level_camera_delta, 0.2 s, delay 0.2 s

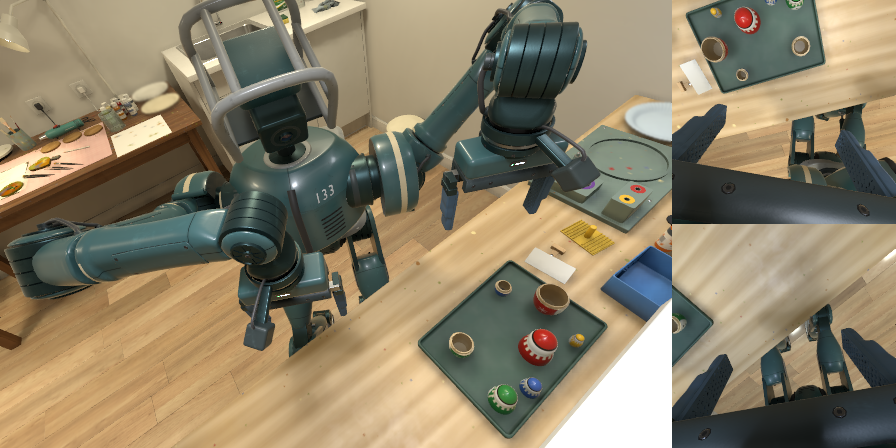R -124 437 208, 0 100 0, -99 0 -12, 110. L 164 356 305, 0 100 0, -99 0 -12, 110. Base. Camera 1485, -12 74 66, 99 17 0

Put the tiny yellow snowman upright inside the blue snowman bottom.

R500500500 L515524493501486500454 B500500500
